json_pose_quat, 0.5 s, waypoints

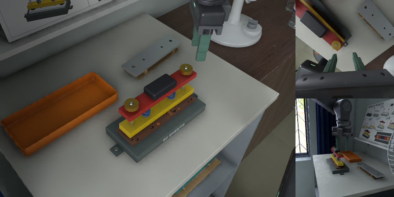R 455 -55 161, 0 0 -100, 58 -82 0, 44. Camera 273 478 576, 34 -59 -73, -85 -53 3
{"arm": {"position": [0.455, -0.055, 0.161], "rotation": [0.001, 0.953, 0.302, -0.001], "gripper": 0.044}}

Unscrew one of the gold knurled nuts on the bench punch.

{"arm": {"position": [0.462, -0.019, 0.162], "rotation": [0.002, 0.987, 0.160, 0.001]}}
